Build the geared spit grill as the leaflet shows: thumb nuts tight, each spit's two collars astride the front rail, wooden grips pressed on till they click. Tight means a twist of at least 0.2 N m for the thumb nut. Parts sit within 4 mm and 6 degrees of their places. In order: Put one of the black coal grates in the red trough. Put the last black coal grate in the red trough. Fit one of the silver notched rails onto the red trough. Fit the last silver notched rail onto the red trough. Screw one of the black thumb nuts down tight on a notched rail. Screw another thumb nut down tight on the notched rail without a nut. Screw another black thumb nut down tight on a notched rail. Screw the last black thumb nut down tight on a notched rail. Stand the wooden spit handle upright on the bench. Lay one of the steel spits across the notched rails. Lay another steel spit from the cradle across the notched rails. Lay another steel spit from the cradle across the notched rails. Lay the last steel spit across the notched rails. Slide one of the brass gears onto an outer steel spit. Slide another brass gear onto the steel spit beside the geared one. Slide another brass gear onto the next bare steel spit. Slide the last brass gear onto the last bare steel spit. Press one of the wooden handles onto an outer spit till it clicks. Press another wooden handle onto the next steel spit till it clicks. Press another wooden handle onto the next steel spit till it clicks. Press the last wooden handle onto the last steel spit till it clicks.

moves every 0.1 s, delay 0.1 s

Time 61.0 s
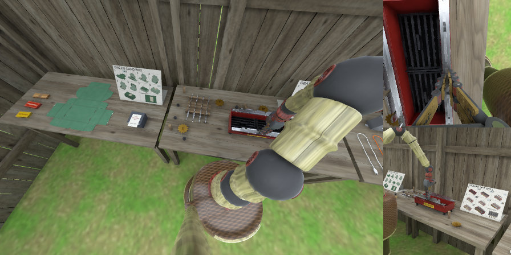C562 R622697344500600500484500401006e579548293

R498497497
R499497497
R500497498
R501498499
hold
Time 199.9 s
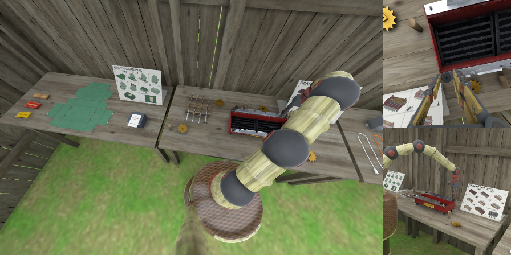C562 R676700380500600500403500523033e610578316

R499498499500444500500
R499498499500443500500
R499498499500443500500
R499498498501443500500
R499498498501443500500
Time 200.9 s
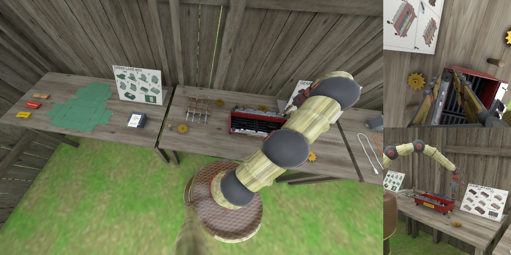C562 R676700380500600500521500402033e610578316

hold
R499498498500498500500
R499498498500500500467
hold
hold
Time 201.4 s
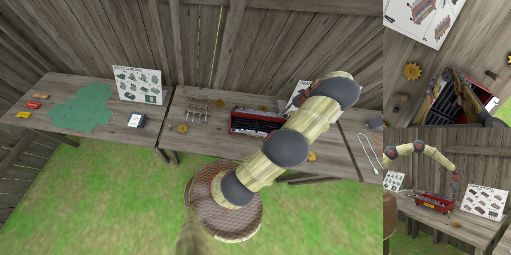C562 R676700380500600500541500409033e610578316

hold
hold
hold
R499498499500503500500
R499497499500522500500
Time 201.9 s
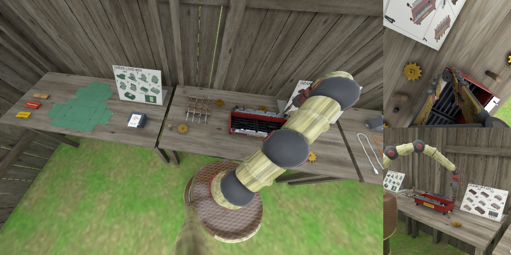C562 R676700380500600500540500409025e610578316

R499497499501543500500
R499497498501555500500
R499497498500557500500
R499497498500557500500
R499497498500557500500
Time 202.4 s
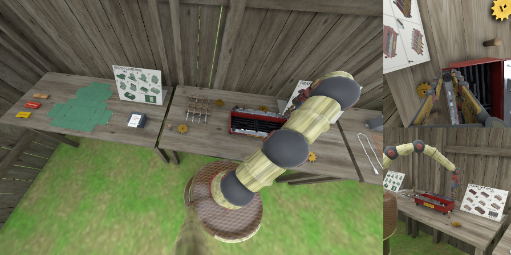C563 R676700380500600500463500407025e610578315

R499497497500557500500
R499497497500557500500
R499497497500557500500
R499497497500557500500
R498497497500557500500
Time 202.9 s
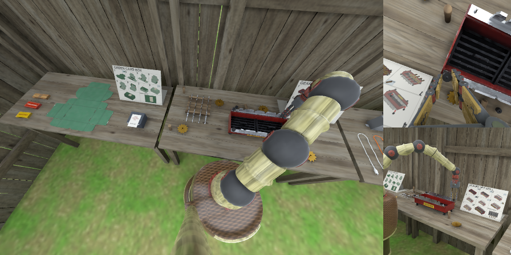C563 R676700380500600500402500482025e609578315

R498497497500557500500
R498497497500557500500
R498497497500557501500
R497497497500557501500
R498497498500557501500
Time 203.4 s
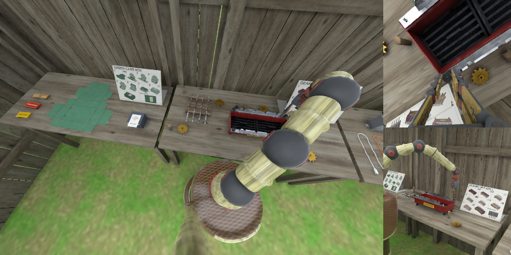C563 R676700379500600500433500574025e609578315

R498497498500557500500
R498497498500557500500
R498497498500557500500
R498497498501556500500
R498497498501556500500
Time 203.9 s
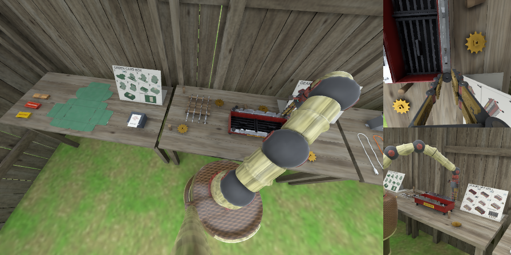C563 R676700379500600500527500596024e609578315

R498497498501557500500
R498497498501557500500
R498497498501557500500
R498497498501557500500
R498497498500557500500
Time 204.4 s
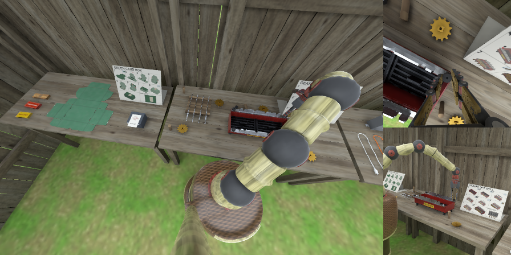C563 R676700379500600500596500529024e609578315

R498497498500557500500
R498497498500553500500
R498497498500535500500
hold
hold
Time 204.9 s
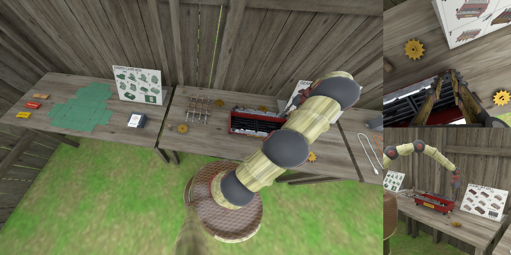C563 R676700380500600500587500450024e609578315

R498497498500500500500
hold
R498497498500500500510
R498497498500499500509
hold
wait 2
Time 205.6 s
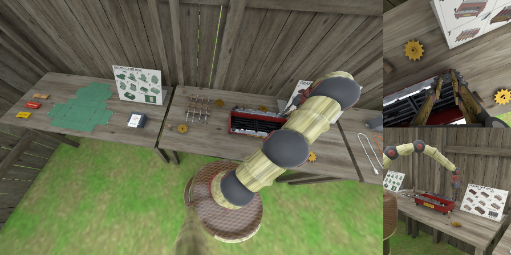C563 R676700379500600500586500450026e609578315

hold
R499499499500496500500
R499498499500479500500
R499498499500460500500
R499497499500449500500
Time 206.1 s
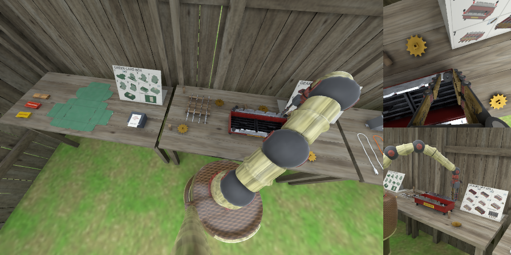C562 R676700380500600500595500467033e610578315

R499498499500447500500
R499498499500447500500
R499498498500447500500
R500498498500447500500
R500498498500447500500
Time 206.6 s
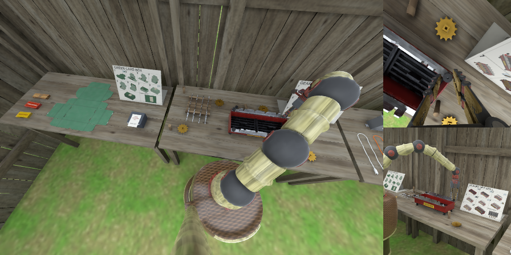C562 R676700380500600500582500557033e610578316

R499498499500447500500
R499498499500447500500
R499498499500447500500
R499498499500447500500
R499498499500447500500
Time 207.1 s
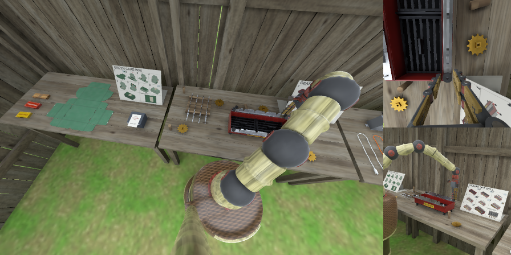C562 R676700380500600500502500600033e610578316

R499498499500447500500
R499498498500447500500
R499498498500447500500
R499498499500447500500
R499498499500447500500
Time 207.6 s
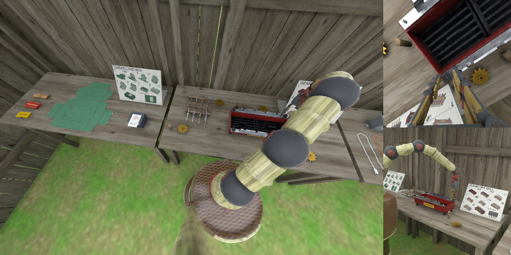C562 R676700380500600500420500560033e610578316

R499498499500447500500
R499498499500451500500
R500498499500468500500
hold
hold
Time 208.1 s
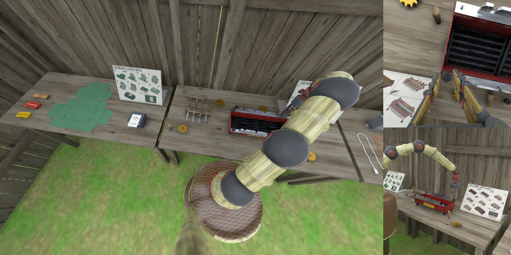C562 R676700380500600500401500489033e610579316

R499498498501500500467
hold
hold
hold
hold
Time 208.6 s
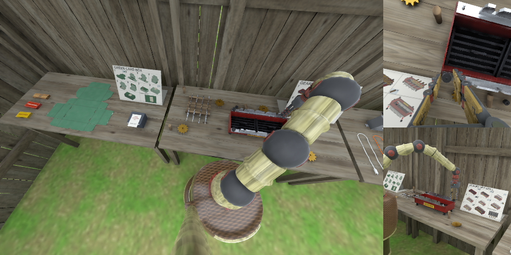C562 R676700380500600501401500489033e610578315

hold
R498498499
hold
R498498499500504500500
R498498499500522500500
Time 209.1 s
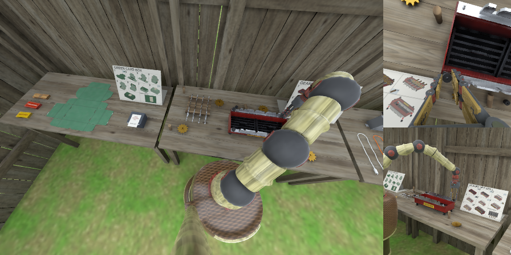C562 R676700380500600501401500489025e610578315

R498498499500542500500
R498498499500554500500
R498498499500557500500
R498498499500557500500
R498498499500557500500
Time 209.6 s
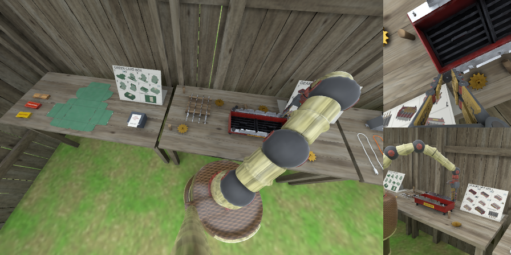C562 R676700380500600500422500563025e610578316

R498498499500557500500
R499498499500556500500
R499498498500556500500
R499498498500556500500
R499498498501556500500
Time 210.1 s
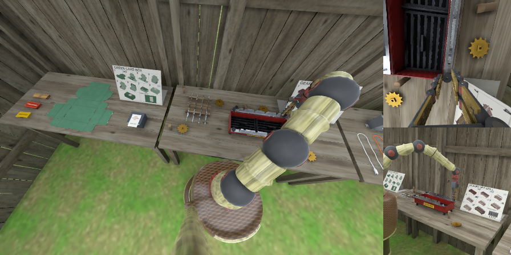C562 R676700380500600500511500599025e610578316

R499497498501556500500
R499497498500557500500
R498497498500557500500
R498497498500556500500
R498497497500552500500
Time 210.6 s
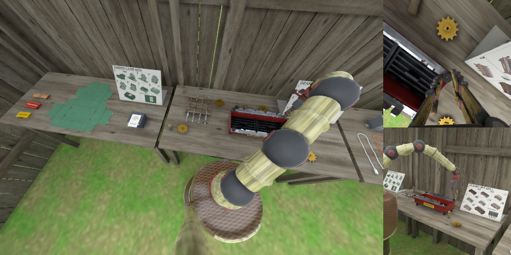C563 R676700380500600500589500545025e609578315

R498497497500534500500
R498497497500515500500
hold
hold
R498497498500513500500
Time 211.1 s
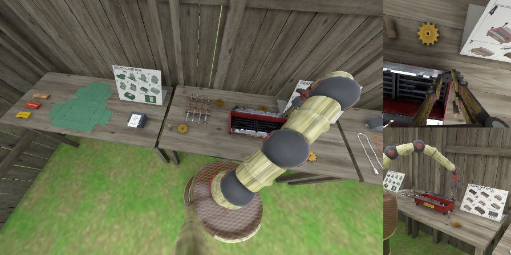C563 R676700379500600500600500505025e609578315

R498497498500525501500
R498497498500521501500
R499498498
hold
hold
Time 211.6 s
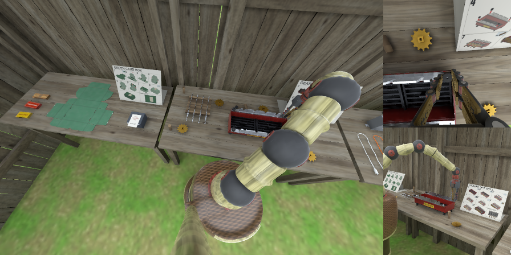C563 R676700380500600500598500482024e609578315

R499498498500514500500
R499498498500526500500
R498498498500521500500
R498498497499509500500
hold
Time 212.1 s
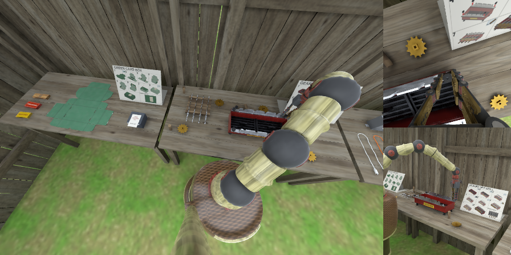C563 R676700380500600501591500459024e609578315

hold
R498498497500500500510
R498498497500500500509
hold
hold
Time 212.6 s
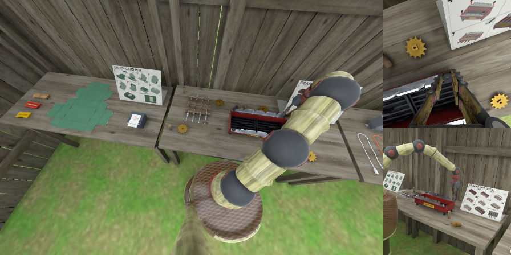C563 R676700380500600501591500458024e609578315

hold
hold
R500498499500497500500
R499498499500480500500
R499498499500462500500
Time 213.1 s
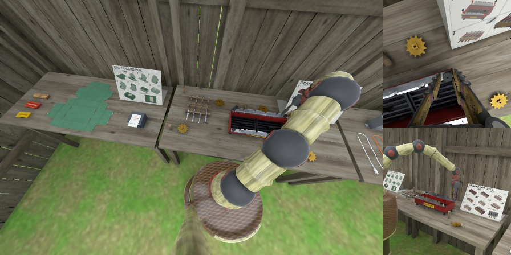C562 R676700380500600500592500461033e610578315

R499498499500451500500
R499498499500449500500
R499498499500450500500
R499498499500450500500
R500498499500449500500
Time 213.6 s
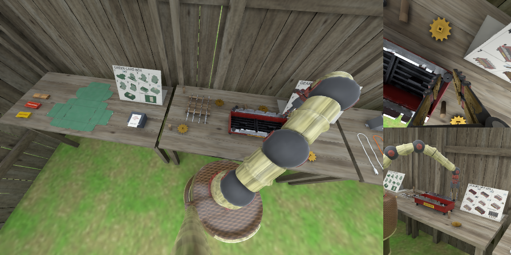C562 R676700380500600500590500544033e610578316

R500498499500449500500
R499498498500450500500
R499498498500450500500
R499498499500450500500
R499498499500449500500
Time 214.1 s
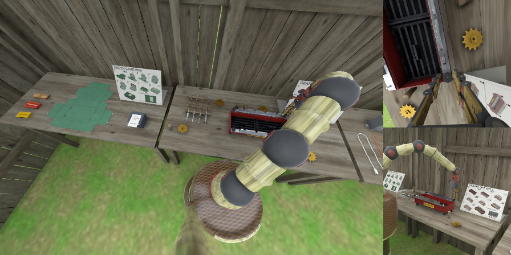C562 R676700380500600500522500598033e610578316

R499498499500449500500
R499498498500453500500
R499497499501470500500
R499498499501488500500
hold
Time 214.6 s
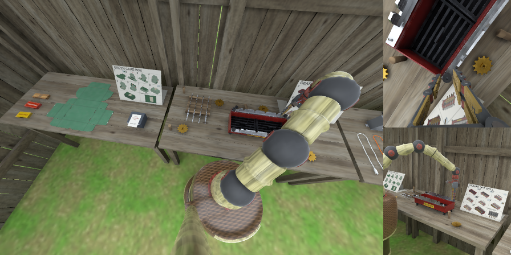C562 R676700380500600500452499588033e610578316

R499498498500500500467
hold
hold
hold
hold
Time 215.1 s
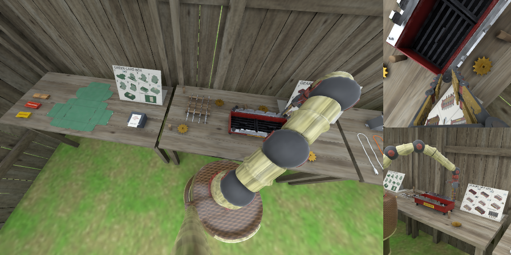C562 R676700379500600500452500587026e610578315

hold
R499498499500503500500
R499498499500514500500
R499498499500524500500
R498498499500520500500
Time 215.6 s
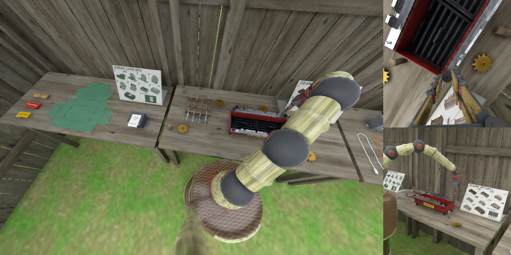C562 R676700380500600500462500593025e610578315

hold
hold
hold
R499498499500515500500
R499498499500526500500
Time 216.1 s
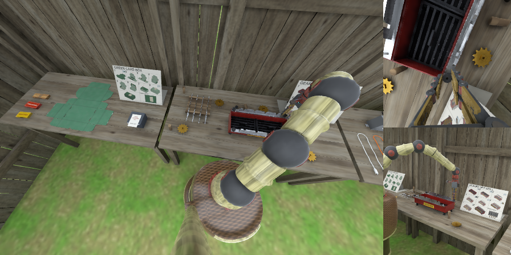C562 R676700380500600500475500597024e610578316

R500498498500522500500
R499498498
hold
hold
R499498498501501500512
hold
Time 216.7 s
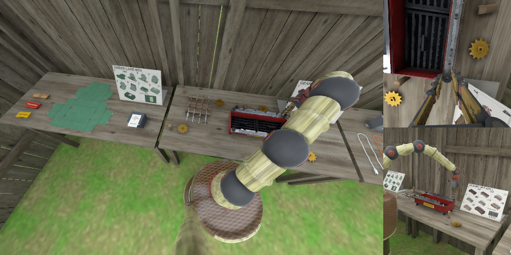C562 R676700380500600500499500600024e610578316

hold
hold
hold
hold
hold
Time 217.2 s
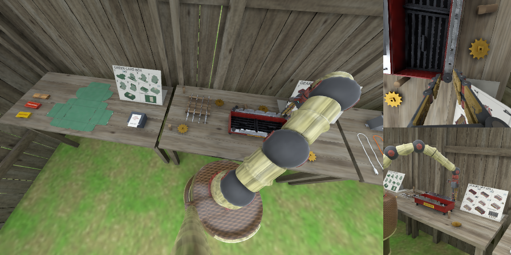C562 R676700379500600500499500600036e610578315

hold
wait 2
R499492499
R499486499500500500514
R497477500500498499500
R492473502500495500500
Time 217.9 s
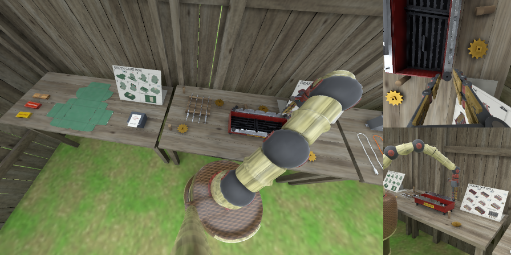C562 R676697380500600501499499600036e609577315

R481473509500485500500
R469478516499475500500
R459485522499467500500
R455489525500465500500
R453496524500464500500
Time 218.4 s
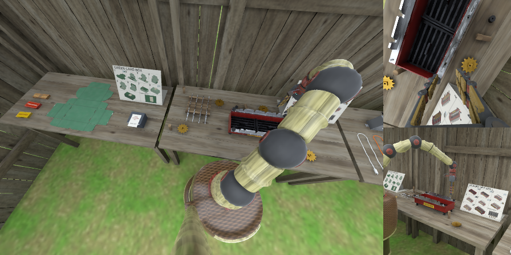C562 R662686388500600500462500592050e601570316

R454501525500464500500
R454507524500463501500
R455511525500463501500
R455513524500464500500
R455515524500464500500
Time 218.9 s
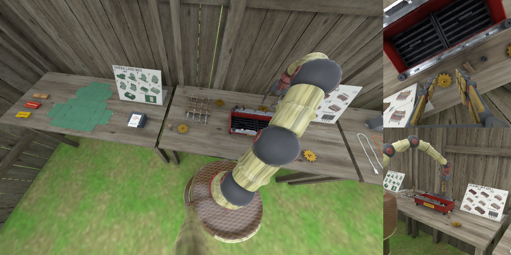C562 R639690401500600500413500550050e591569322

R456516524501464500500
R456517523501464501500
R456517523500464501500
R456517524500463500500
R456517525501463500500
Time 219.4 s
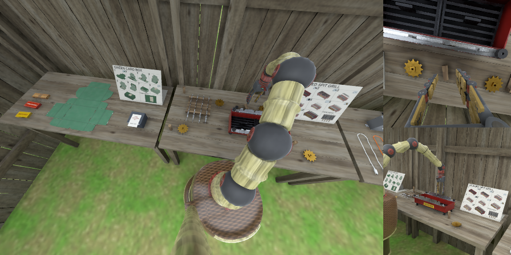C563 R617699413500600499401500487050e582573331

R457516523501464500500
R461514520500468500500
R466512518500472501500
R476508513501480501500
R485505507501488500500
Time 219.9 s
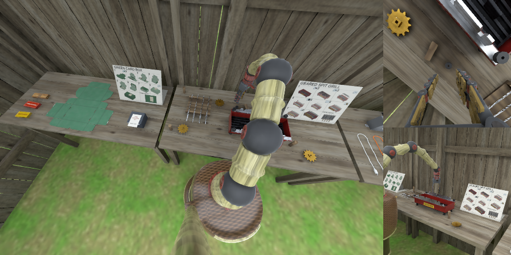C563 R598708424500600499424500435050e573580339

R493500502501494500500
hold
hold
hold
R505509492500499500500
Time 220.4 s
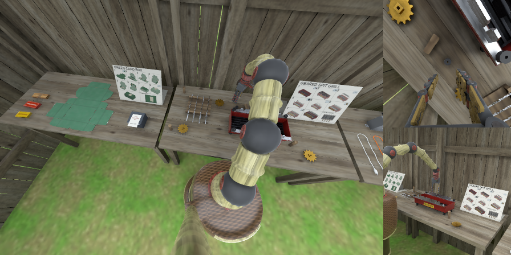C563 R595709426500600500429500429050e571581341

R511519485500497500500
R513529481500495500500
R510529486500495500500
R505526491
R501519497
